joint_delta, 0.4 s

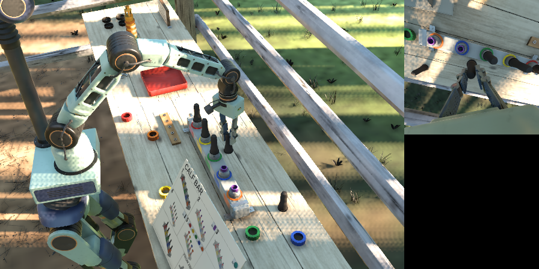R joints 13 36 20 87 -13 59 -28, 579 5 191, 0 0 -100, -61 79 0, 23. Torso joints 395. Base. Camera 309 -1188 1268, 11 75 -65, 98 -19 -5

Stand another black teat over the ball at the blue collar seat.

R561467495563508473443499
